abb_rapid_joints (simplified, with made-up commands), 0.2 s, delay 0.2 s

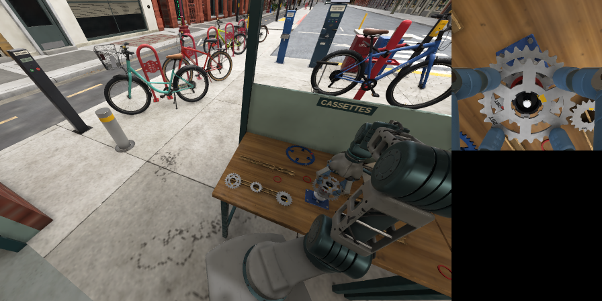R joints 89 -43 1 117 0 62 -117, 281 -385 155, 0 0 -100, 31 95 0, 78, tips 0 -48 157, 49 0 157, 0 49 157, -48 0 157. Torso joints 595. Base. Head -12 45. Camera 19 146 720, 69 -15 -71, -21 -98 0
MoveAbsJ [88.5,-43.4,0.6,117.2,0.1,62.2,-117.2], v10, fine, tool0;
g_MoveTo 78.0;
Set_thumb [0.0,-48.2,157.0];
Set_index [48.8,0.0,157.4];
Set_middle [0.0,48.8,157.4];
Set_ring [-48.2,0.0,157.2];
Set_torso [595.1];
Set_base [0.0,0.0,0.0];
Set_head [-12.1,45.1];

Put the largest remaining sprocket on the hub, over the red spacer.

MoveAbsJ [88.6,-43.5,1.3,118.1,0.1,60.8,-117.4], v20, fine, tool0;
g_MoveTo 63.0;
Set_thumb [0.0,-40.1,155.3];
Set_index [35.9,0.0,154.8];
Set_middle [0.0,35.7,154.5];
Set_ring [-36.0,0.0,154.4];
